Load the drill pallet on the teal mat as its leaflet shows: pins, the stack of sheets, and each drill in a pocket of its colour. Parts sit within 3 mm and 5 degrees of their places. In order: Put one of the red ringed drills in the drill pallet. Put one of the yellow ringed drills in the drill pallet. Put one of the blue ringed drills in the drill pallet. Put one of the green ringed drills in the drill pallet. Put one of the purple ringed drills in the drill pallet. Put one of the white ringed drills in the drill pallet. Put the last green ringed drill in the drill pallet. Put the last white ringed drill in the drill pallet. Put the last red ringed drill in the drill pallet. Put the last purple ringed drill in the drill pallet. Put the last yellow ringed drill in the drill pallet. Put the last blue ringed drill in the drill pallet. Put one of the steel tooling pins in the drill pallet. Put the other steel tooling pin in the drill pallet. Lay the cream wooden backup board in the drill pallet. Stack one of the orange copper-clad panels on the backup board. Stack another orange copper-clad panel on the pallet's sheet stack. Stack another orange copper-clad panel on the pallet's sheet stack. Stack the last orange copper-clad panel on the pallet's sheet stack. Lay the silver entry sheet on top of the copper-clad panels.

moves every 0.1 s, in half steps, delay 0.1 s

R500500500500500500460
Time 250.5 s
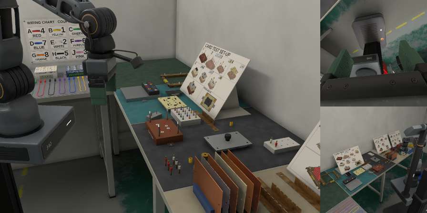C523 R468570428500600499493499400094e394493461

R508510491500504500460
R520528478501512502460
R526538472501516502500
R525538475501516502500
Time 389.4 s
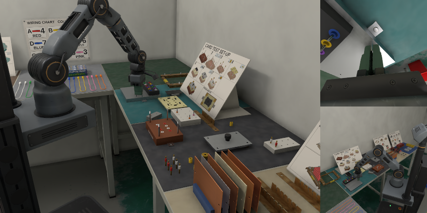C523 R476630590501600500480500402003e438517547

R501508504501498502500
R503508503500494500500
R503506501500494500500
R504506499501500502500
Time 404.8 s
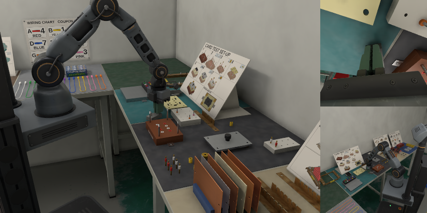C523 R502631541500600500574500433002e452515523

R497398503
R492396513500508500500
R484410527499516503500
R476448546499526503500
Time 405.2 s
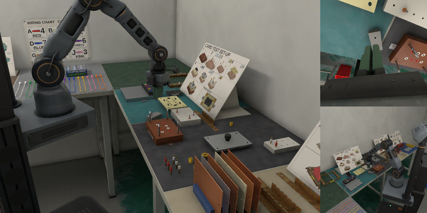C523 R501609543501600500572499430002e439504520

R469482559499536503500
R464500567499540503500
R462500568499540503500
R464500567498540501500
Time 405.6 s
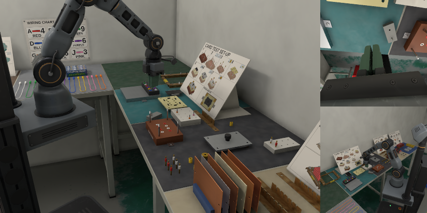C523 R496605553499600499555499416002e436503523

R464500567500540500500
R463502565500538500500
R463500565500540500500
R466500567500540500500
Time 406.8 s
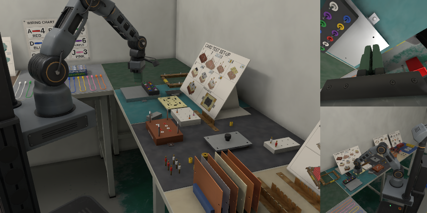C523 R476615590500600499481499402002e433510542

R499556498
R499532498
hold
hold
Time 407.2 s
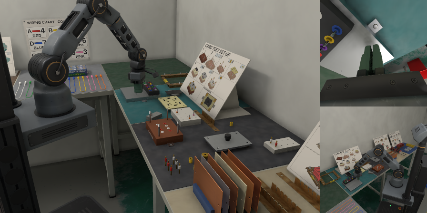C523 R475628590500600499481499402002e437516547

hold
hold
R500504500
R500508500
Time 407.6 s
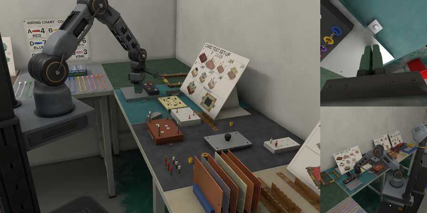C523 R476628590500600499481499402002e437516547

R500512500
R500512500
R500512500
R500512500
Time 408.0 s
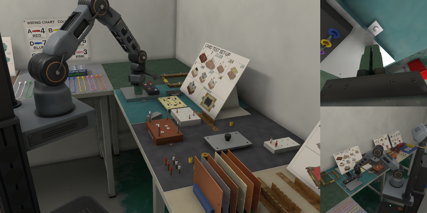C523 R476630590500600499481499402002e438517548

R498514501
R498514501
R498510501
hold
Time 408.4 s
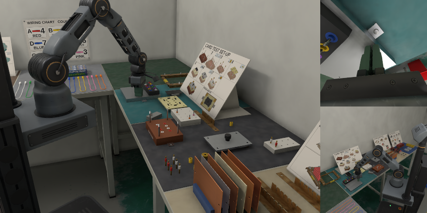C523 R476632590500600499481499402002e439518548

hold
R498502501500500500511
hold
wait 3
R500500500
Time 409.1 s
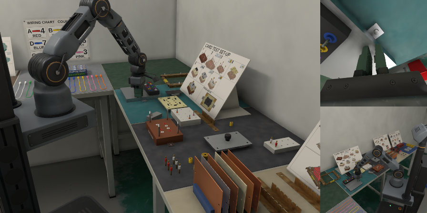C523 R475633590500600499481499402013e439519549

R500490500
R500466500
R500440500
R499412498
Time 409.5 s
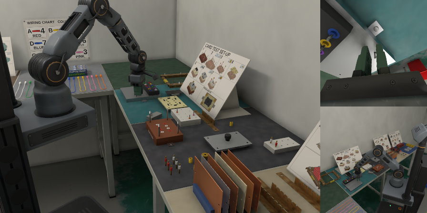C523 R475626591500600499481499402013e437515546

R502402493500498500500
R507414478501488502500
R516440461499478503500
R524468445499468503500
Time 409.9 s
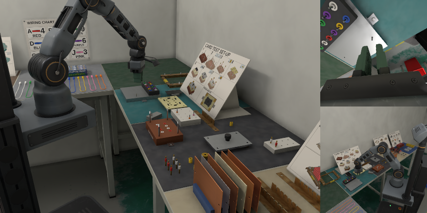C523 R477609586499600500488499401013e431507538

R525490437499464503500
R525500432499462503500
R527500432500462500500
R527500432500462500500
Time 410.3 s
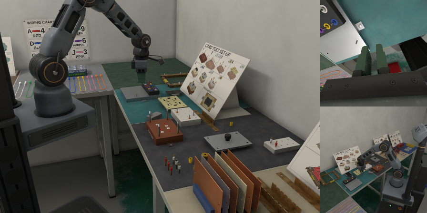C523 R482608574498600499512499401013e432505533

R528500427500462500500
R529500429500462500500
R529500429500462500500
R529500429500462500500
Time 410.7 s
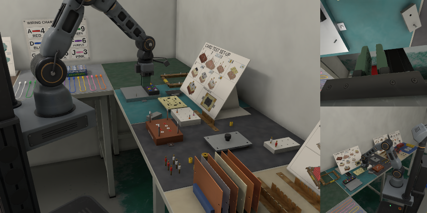C523 R488608558499600499542500409013e434503525

R528500427502462499500
R528500427502462499500
R529506429501462497500
R525524438499466498500
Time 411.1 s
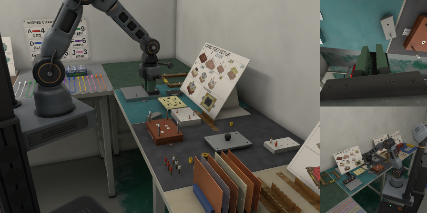C523 R493608544499600500562501422013e435502520

R521546451499472498500
R513568470
R506578485
R501568497
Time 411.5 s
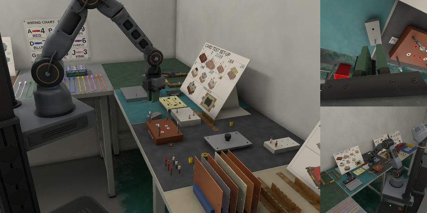C523 R497621535500600500574500433013e444507518

R500550500
R500524500
hold
R500500500
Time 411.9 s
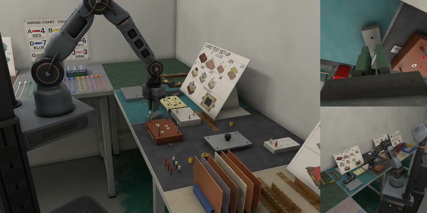C523 R497627535500600500574500433013e448510520

hold
R500504500
R500512500
R500522500
R500526500
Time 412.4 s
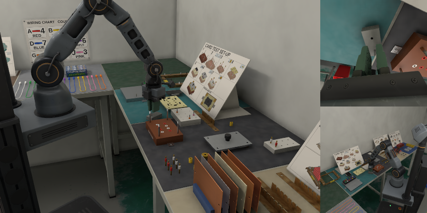C523 R497628535500600500574500433013e448511520

R500522500
hold
hold
R500500500500498500486
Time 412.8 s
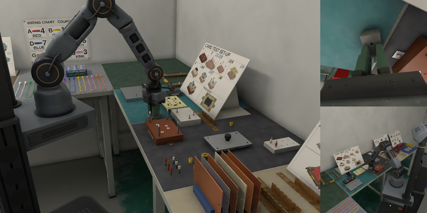C523 R497633535500600500574500433013e451513521

hold
R500500500500500500500
hold
hold
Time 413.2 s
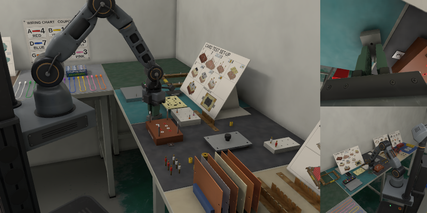C523 R497633535500600500574500433009e451513521

hold
hold
hold
R500474500
R500444500
